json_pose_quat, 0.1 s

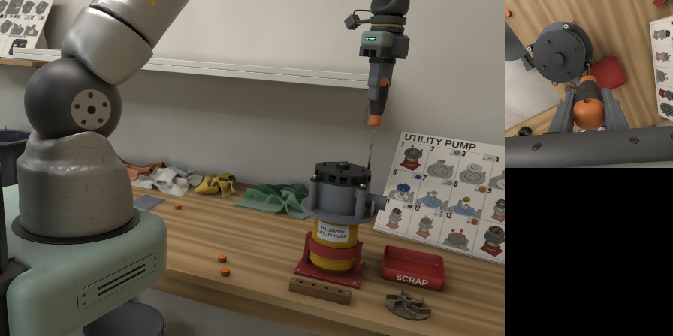R 582 -250 391, 1 0 -100, 97 -24 1, 31. Base. Camera -325 -480 448, 84 48 -25, 51 -86 7
{"arm": {"position": [0.582, -0.250, 0.391], "rotation": [0.005, 0.787, 0.617, 0.002], "gripper": 0.031}, "base": [0.000, 0.000, 0.000]}

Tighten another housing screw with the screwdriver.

{"arm": {"position": [0.581, -0.251, 0.387], "rotation": [0.005, 0.841, 0.541, 0.002], "gripper": 0.022}}
